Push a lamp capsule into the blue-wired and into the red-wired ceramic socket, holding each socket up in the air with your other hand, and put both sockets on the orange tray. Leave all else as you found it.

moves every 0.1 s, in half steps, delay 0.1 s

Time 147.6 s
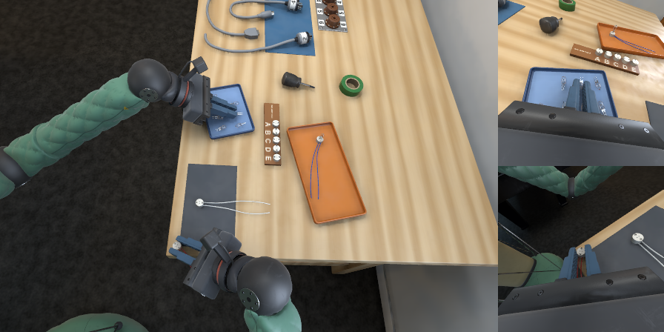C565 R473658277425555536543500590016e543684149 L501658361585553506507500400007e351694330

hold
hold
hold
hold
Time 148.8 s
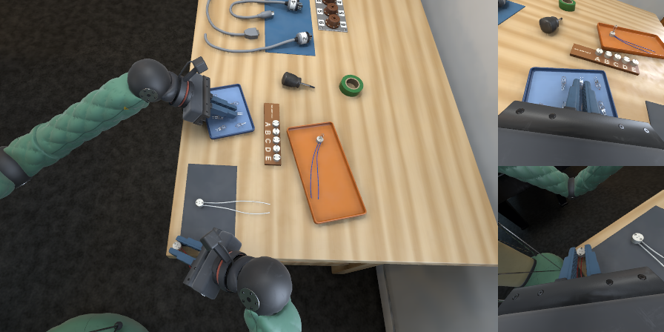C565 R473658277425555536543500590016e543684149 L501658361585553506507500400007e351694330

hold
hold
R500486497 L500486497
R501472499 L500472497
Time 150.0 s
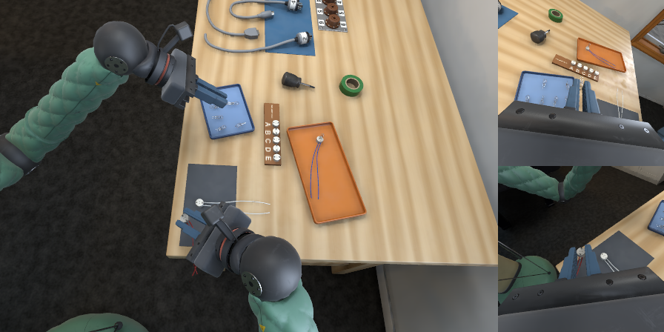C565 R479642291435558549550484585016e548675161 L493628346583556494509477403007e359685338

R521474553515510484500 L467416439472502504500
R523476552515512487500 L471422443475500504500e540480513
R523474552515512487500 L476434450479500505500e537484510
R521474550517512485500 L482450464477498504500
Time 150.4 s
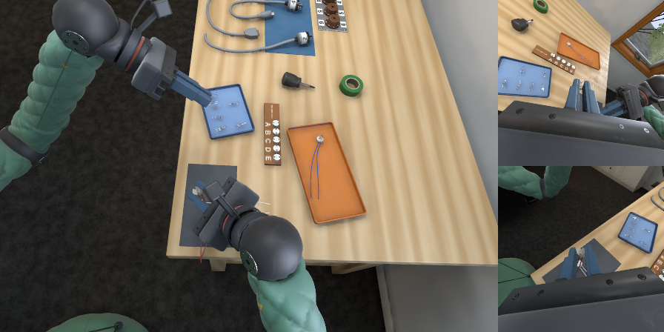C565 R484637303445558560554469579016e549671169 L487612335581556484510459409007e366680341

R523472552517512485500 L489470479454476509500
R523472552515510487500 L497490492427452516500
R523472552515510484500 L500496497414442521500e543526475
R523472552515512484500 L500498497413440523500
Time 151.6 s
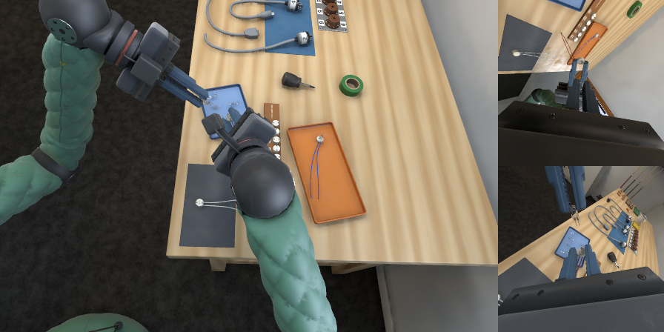C565 R497622335477548585554433552016e547661188 L487610332581556480558433547007e382687332

R496488499 L521518501
R494488495 L521518501
L516512501
R496494496 L508506500
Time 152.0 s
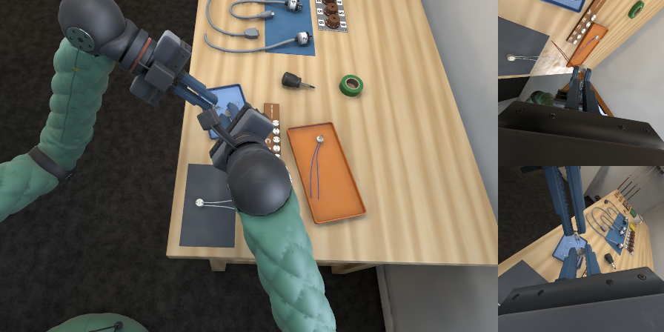C565 R497621335478547585553432551016e548661189 L491614333581556480558433547007e381689332

L504502498
R498494496
hold
hold
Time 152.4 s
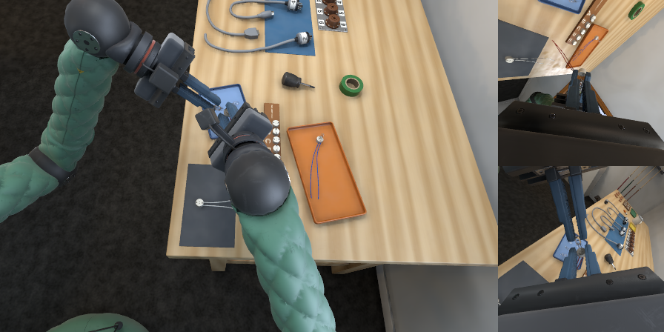C565 R496620335478547585553432551016e548661189 L491615333581556480558433547007e381689331

hold
hold
hold
hold
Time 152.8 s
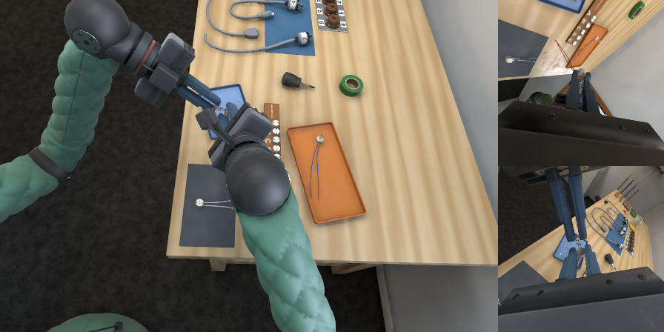C565 R496620335478547585553432551016e548661189 L491615333581556480558433547007e381689331

hold
hold
hold
hold
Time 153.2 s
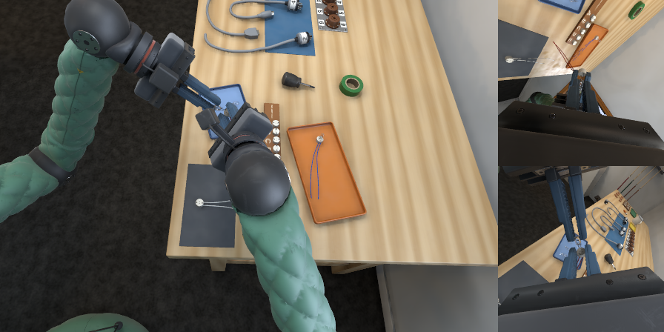C565 R496620335478547585553432551016e548661189 L491615333581556480558433547007e381689331

hold
hold
hold
hold
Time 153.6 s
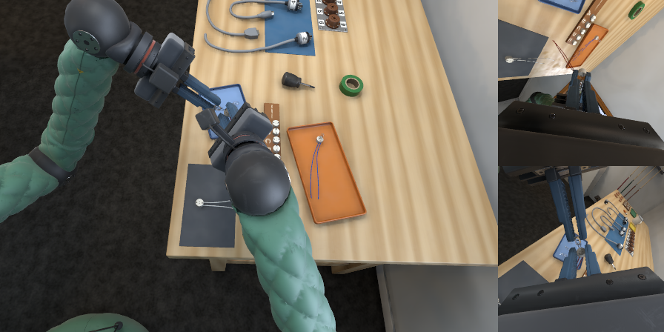C565 R496620335478547585553432551016e548661189 L491615333581556480558433547007e381689331

hold
L501498496499498499500
L503500497
L504502498499498499500
L504502498
L504502498499500499500
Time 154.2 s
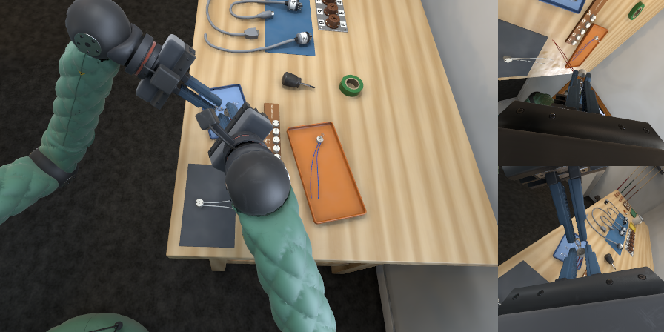C565 R496620335478547585553432551016e548661189 L492616333581555481557433548007e381690330

L506502500
L506502500
L504502498
L504502498
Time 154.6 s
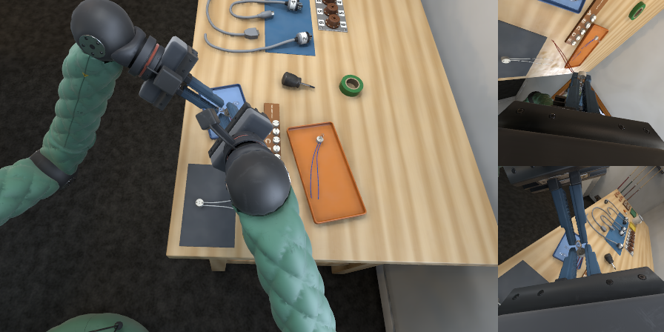C565 R496620335478547585553432551016e548661189 L493617334582554480556433549007e381691330

hold
hold
L504502498
L507504498
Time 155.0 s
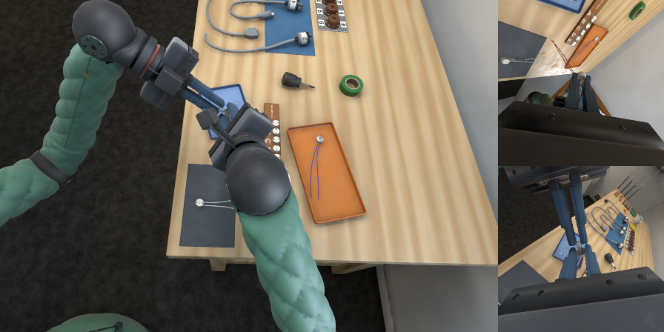C565 R497621335479548585553433551016e548661189 L493617334582554480556433549007e381691329

L510508501
L511510502
L510510501
L508508500
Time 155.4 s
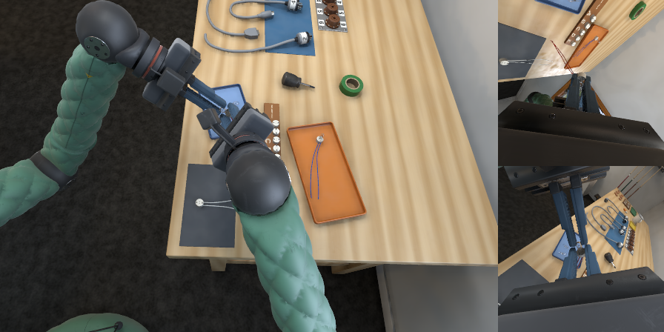C565 R497621335479548585553433551016e548661189 L494618334582554480556433549007e381692329

L504502498
L503500497
L498496496
L494492495
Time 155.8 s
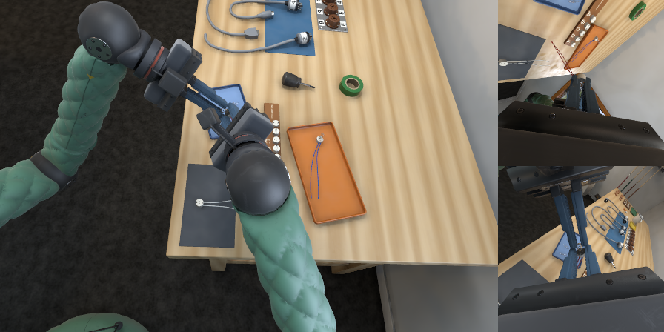C565 R497621335479548585553433551016e548661189 L494618334582554480556433549007e381691329

hold
L498494496
hold
hold
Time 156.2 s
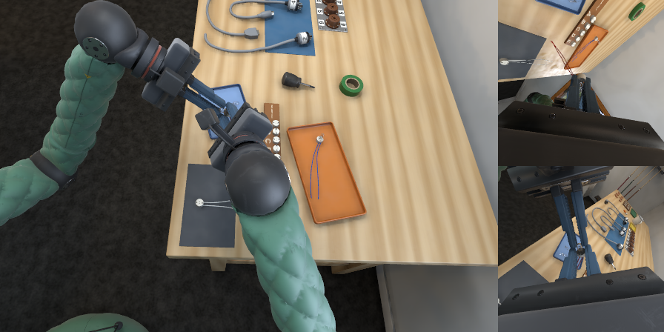C565 R496620335478547585553433551016e548661189 L494617334582554480556433549007e381691329

hold
L498496496500500500510
L498496496500500500507
hold
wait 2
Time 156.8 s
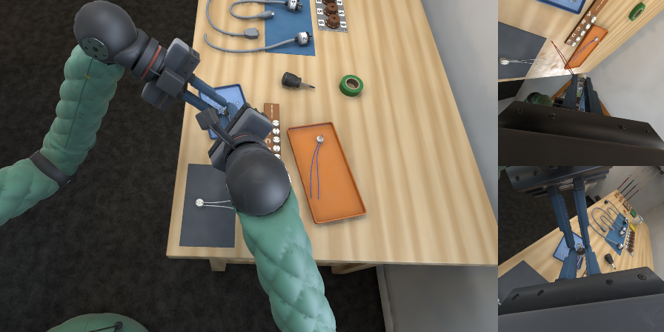C565 R496620335478547585553432551016e548661189 L494617334582554480556433549014e381691329

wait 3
L496494499
L487488502
R501498496501502501500 L475480504
R505498494 L462472505
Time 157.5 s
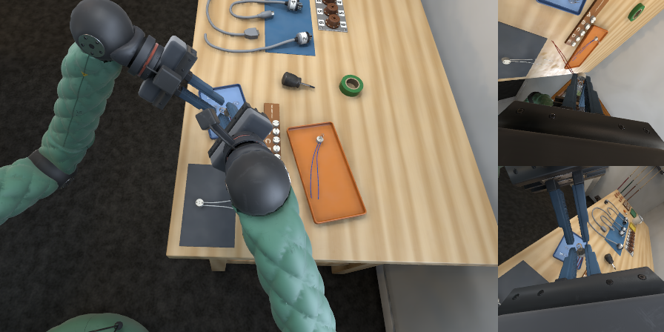C565 R496620335478547586554433551016e547661189 L491616335582554480556433549014e380690331

R522498488500504506500 L456470508
R543500480499508510500 L458474510e486492509
R567504472499512516500e503522462 L465480508e490496505
R585504465498516520500e504526452 L472486507
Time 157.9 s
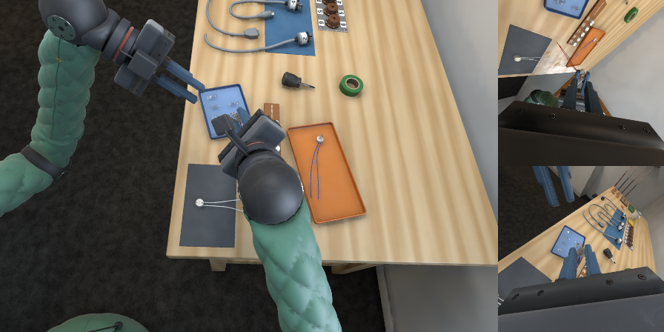C565 R505621331480546587561437548016e549663183 L482611337582554480556433549014e376688333

R595506460498518523500 L473488508
R596506459498518523500 L472488507
R595506460496518521500 L472490507e473492511
R598506460496520521500 L473490508e450482521
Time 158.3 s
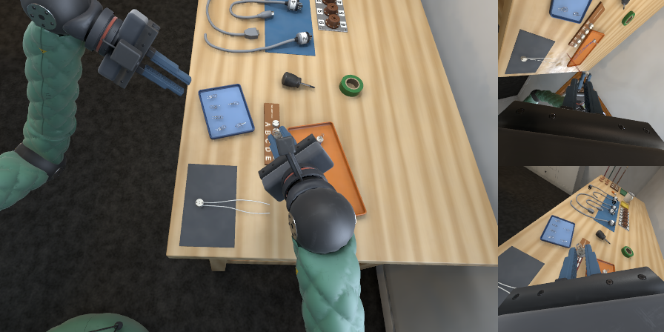C565 R526623323484545588577450540016e551667171 L476609339582554480556433549014e371687335

R598506460498520523500 L472490509e446478523
R596506462498518523500 L472488507
R590516469497518524500 L472490507
R576528486497520524500 L473490508
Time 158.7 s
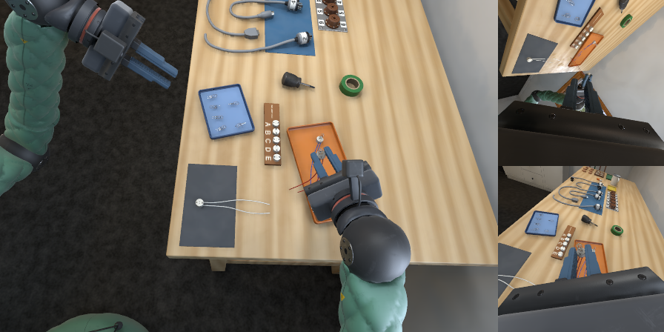C565 R547626316488545589589466529016e552669161 L470607341582554480556433549014e362684338

R553548511499522524500 L473490508
R535564533499522524500 L473490508
R521576547497520524500 L472490509
R516580553495522526500 L473488508
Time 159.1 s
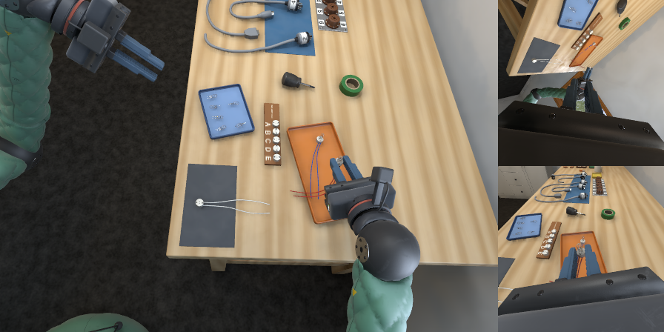C565 R556639322494545589598484515016e547676164 L464606344582554480556433549014e358683339

R511576549497520524500 L473488508
R510568542498518520500e460540539 L472488507
R508550529499512513500 L473490505
R503532517500506506500 L475490506
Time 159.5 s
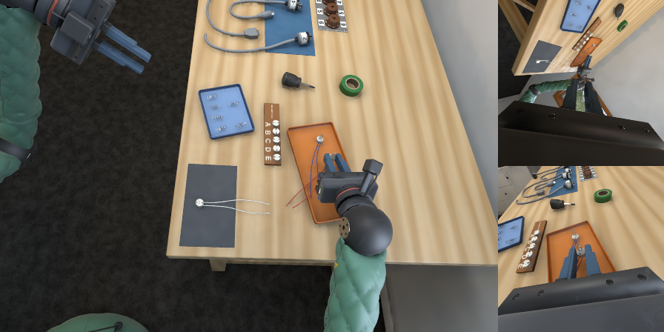C565 R559654332498546589600499503016e540683171 L458604346582554480556433549014e354682340

R503518506 L479490505
R501510501 L486492500e482492505
R501504501 L492494500e479490505
hold
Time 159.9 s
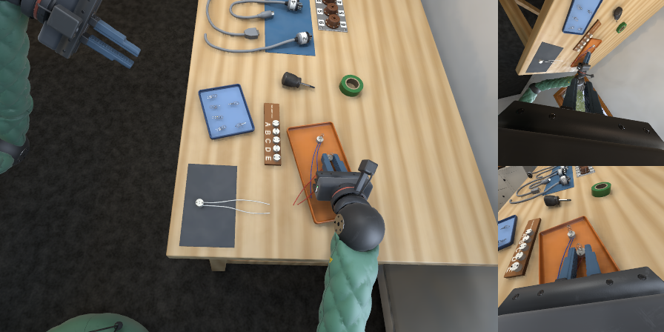C565 R559658333499546589600500502016e539684171 L455603347582554480556433549014e349681341

hold
hold
R500498497500500500510
hold
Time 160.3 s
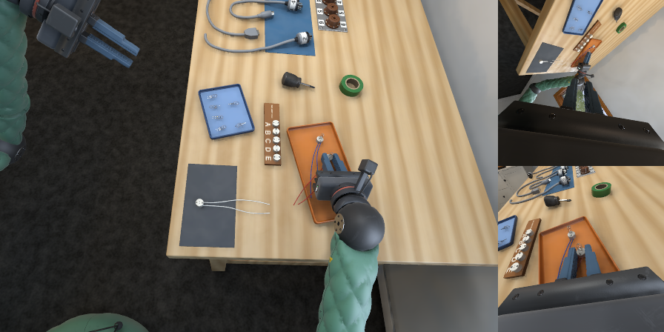C565 R559658333499545589600500502017e539684171 L455603348582554480556433549014e349680341

hold
R499498499
R498496496
R500490492
R501478482
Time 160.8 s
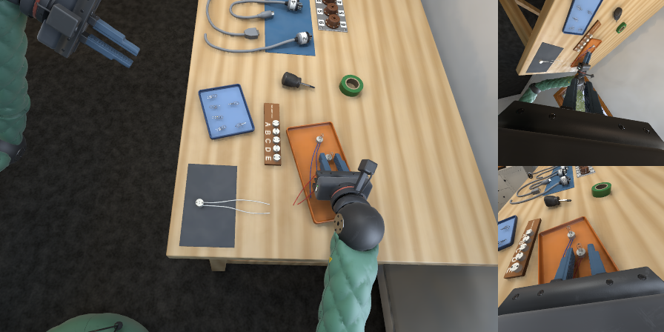C565 R559658333499546589600500502026e539684171 L455603348582554480556433549014e349680341

R501464473
R500456465
R500450462
R500442459
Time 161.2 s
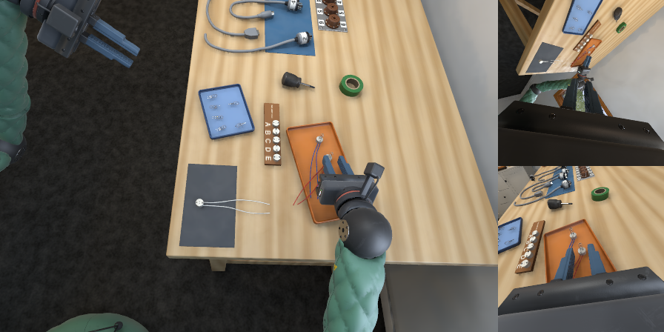C565 R559650327499546589600499502026e542682167 L455603347582554480556433549014e349680341

R501432458
R500428456
R500426456
R502432460
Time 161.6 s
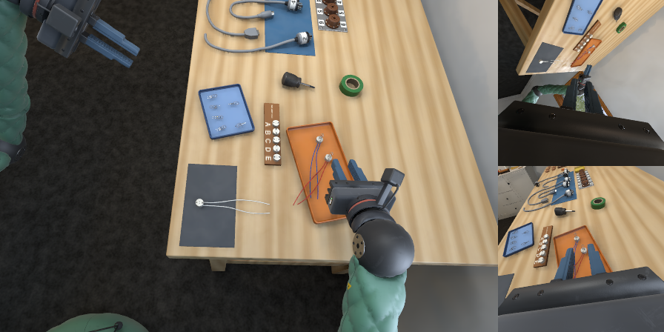C565 R559637318499546589600499502026e547676162 L455603347582554480556433549014e349680341

R499450472e509486503
R499472483
hold
R500494497
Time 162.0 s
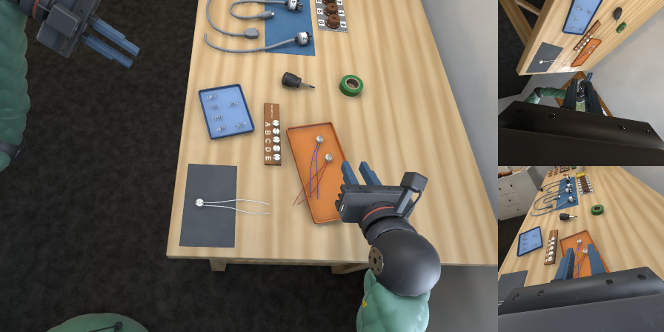C565 R559628313499546589600499502026e548674161 L455603348582554480556433549014e349680341

hold
R500496497
hold
hold
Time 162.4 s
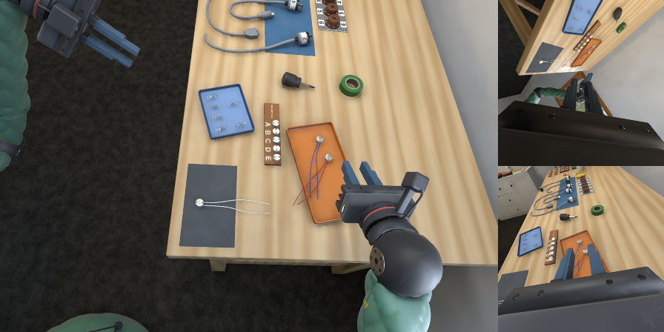C565 R559628313499546589600500502026e548674162 L455603347582554480556433549014e349680341

hold
hold
hold
hold
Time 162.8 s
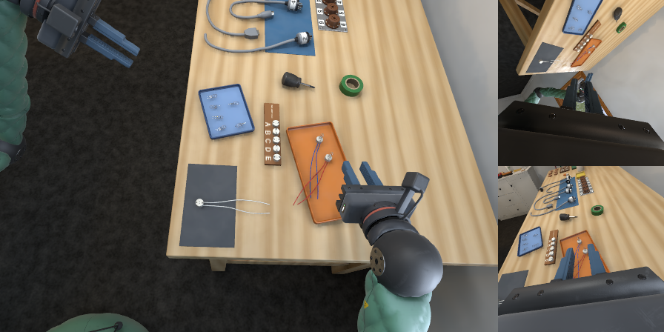C565 R560628313499546589600500502026e548674162 L455603347582554480556433549014e349680341

done
